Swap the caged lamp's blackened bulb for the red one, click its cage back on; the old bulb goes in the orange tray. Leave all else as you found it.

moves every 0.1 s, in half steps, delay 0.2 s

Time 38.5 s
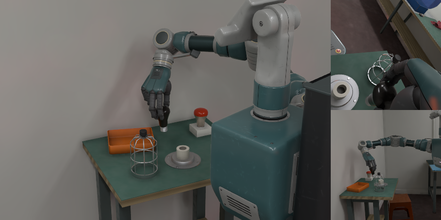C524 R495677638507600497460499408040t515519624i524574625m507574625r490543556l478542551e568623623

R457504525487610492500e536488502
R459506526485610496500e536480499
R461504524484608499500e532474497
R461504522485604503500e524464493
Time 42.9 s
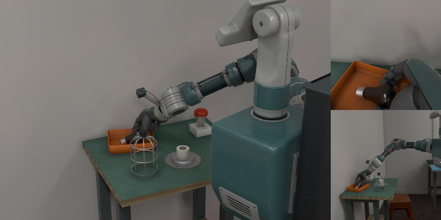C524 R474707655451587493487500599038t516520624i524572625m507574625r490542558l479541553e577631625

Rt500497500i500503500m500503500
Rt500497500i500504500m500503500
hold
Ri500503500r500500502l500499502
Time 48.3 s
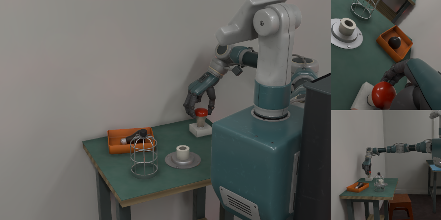C524 R528696677500600500407500463043t515518624i524576625m506576626r490540565l479539559e597643624

R501460497
R499454496r500500497e497478502
R495440486500492500500r500500497l500500498
R491432470500480500500
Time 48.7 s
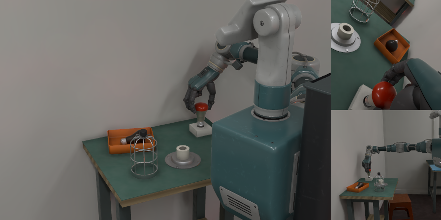C524 R528690677500600500407500463041t515518624i524575625m506575625r490540561l479539555e597641624

R480450439500458500500r500501497l500500498
R470476414500436500500
R465494400500426500500
R466498397500424500500r499501499l500501499
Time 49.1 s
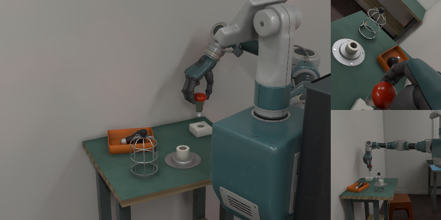C524 R525679668500600500417500444041t515518624i524575625m506575625r491540558l479539553e596636624

R466500397499422498500
R465500400499418498500
R471502416499410498500t500515497i500493499r500501499l500501499
R480502436498402501500
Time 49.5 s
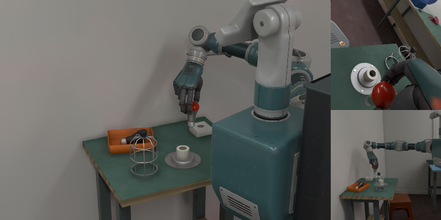C524 R517679648500600501461501408041t515518624i524575625m506575625r490541557l479540552e590637625

R484502453498398501500
R487502463499398498500
R488502469501398497500e435400484
R493500473500398500500e448408480
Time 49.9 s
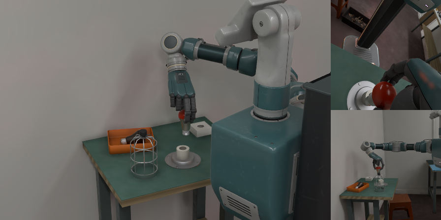C524 R514679636499600500522500403041t515519624i524575625m506575625r490542556l478541551e577638625

R496506476500402500500e457446483
R495514479499410498500e470476489
R494518485499430498500e481492494
R496518491500454500500e491498497
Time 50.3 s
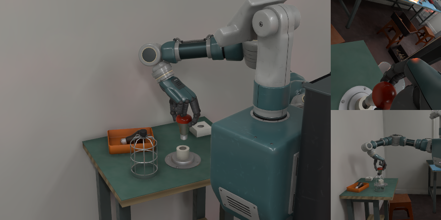C524 R512680630500600500583500444041t514519624i524575625m506575625r490542556l478541551e566621622

R498512494500478500500t502515497r500501500l500501500
hold
R501500497500500500500
hold
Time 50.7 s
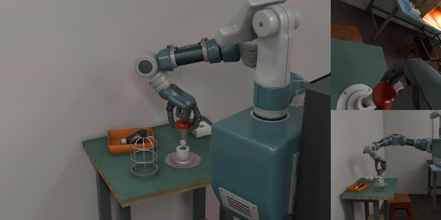C524 R511684629501600500598499478041t515519624i524575625m506575625r490542556l478542551e563619621

hold
R499506498
R499514498
R499516498
R499514498
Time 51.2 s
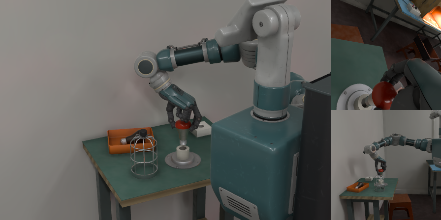C524 R511685629500600500597500478041t515519624i524575625m506575625r490543556l478542551e563620621

R499512498
R501512497
R501512497
R501510497
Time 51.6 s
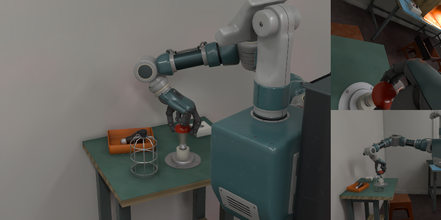C524 R511688629500600500597500478041t515519624i524575625m506575625r490543556l478542551e562622621

R501506497
hold
Rt503514498i498492499
hold
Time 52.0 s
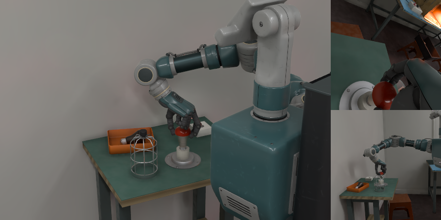C524 R511690629500600500597500478041t515519624i524575625m506575625r490543556l478542551e562623621

R501500497500504500500
R501500497500526500500
R501500497500554500500e507510503
R501500497500582500500
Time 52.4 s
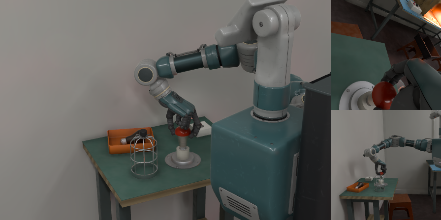C524 R511690629500600500597500475041t516519624i523575625m506575625r490543556l478542551e562623621

R501500497500598500500e527514508
R502500499500606500500
R501500497501608502500t500515498e558508511
R501500497501608502500
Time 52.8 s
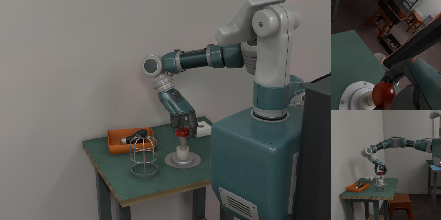C524 R511690629500600500564500423041t516519624i523575625m506575625r490543556l478542551e566625623

R501500497500608500500e584506505
R501500497500608500500
R501500497501608502500e600498494
R501500497501608502500
